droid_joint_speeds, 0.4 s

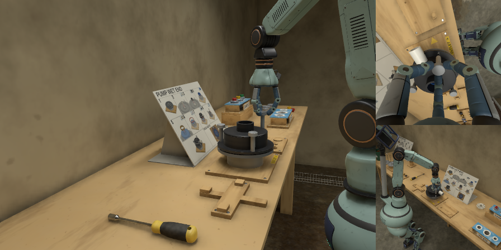R joints 39 -6 119 8 59 -170, 269 -206 181, 1 1 -100, -61 79 0, 23, tips 0 -19 146, 17 10 146, -18 10 146. Torso joints 226. Base. Camera 86 792 372, 42 -88 -23, -91 -42 -4

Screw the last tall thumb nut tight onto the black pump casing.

[-0.01, 0.02, 0.03, 0.00, -0.04, 0.01, 0.94, 0.000, 0.000, 0.000, 0.000, 0.000, 0.000, 0.000, 0.000, 0.000, 0.000, 0.000, 0.000, 0.000]
